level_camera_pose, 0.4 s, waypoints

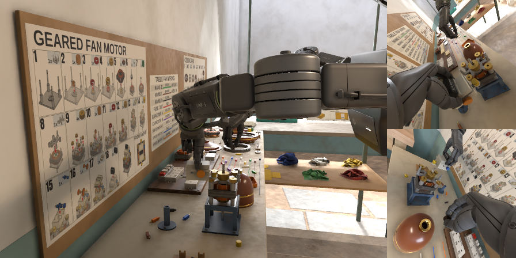R 137 251 1057, -5 100 -3, -84 -6 -54, 8, tips 13 30 104, 20 51 105, 5 50 105, -9 36 47, -18 35 43. L 11 243 816, 0 100 3, -5 3 -100, 37, tips 12 -14 104, 20 -64 105, 5 -64 105, -8 -35 47, -18 -35 43. Camera 453, 0 18 98, 100 0 0
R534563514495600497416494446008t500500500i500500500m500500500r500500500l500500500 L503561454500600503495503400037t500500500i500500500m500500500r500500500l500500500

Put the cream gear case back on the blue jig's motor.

R534563514495600497416494446000t501508498i499495499m500497499l500500501 L520551467501600504481504402022t501482497i499510498m500510497
